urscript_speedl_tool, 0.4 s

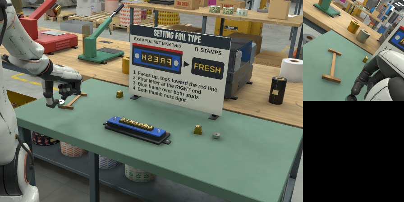R -301 486 1166, 1 98 22, 49 -19 85, 7, tips 25 44 155, 26 84 157, 9 62 94, -14 57 84, -30 58 76. Base. Camera 553, 2 37 93, 100 -4 0

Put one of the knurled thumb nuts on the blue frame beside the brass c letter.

speedl(in_tool([-0.190, 0.068, -0.059, -0.34, 0.01, 0.02]), a=5)
rq_move(255)
set_thumb([0.000, 0.000, 0.000])
set_index([0.000, 0.000, 0.000])
set_middle([0.000, 0.003, -0.009])
set_ring([-0.002, 0.005, -0.005])
set_little([-0.002, 0.002, -0.005])
set_base([0.000, 0.000, 0.000])
